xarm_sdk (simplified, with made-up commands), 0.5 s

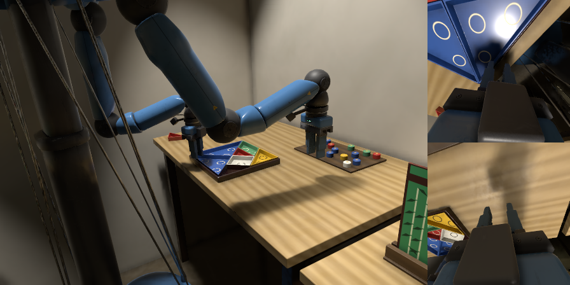R 540 -342 108, 0 0 -100, -25 -97 0, 35. L 340 59 58, 0 0 -100, -96 -27 0, 22. Base. Camera -239 -899 485, 54 78 -33, 80 -59 -9
right.set_servo_cartesian([540.0, -342.1, 108.2, 180.0, 0.1, -14.7])
right.set_gripper_position(318)
left.set_servo_cartesian([340.0, 58.7, 58.2, -179.9, -0.3, -74.5])
left.set_gripper_position(203)
base.move(0.0, 0.0, 0.0)

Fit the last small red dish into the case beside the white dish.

right.set_servo_cartesian([544.5, -422.6, 62.1, 180.0, 0.2, -17.7])
left.set_servo_cartesian([364.1, 130.2, 63.3, -181.0, -0.1, -75.4])
base.move(0.1, -0.2, 0.0)
